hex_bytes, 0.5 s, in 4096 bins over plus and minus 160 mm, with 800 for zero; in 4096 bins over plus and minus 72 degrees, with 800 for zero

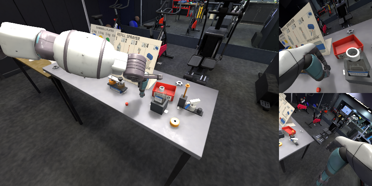R 530 103 123, 0 100 0, 27 0 96, 119, tips 21 -14 152, 30 130 154, 6 130 155. L 15 454 515, 0 100 0, -10 0 -100, 9, tips 22 -37 153, 23 -78 155, 9 -56 78. Base. Head 15 42. Camera 1374, 0 67 74, 100 0 0

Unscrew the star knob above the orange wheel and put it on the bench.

8008008008008008000008008008008008008008008008007E18008997FB96D808FFF7F47F47F67FF8097F9800800800800800800800800
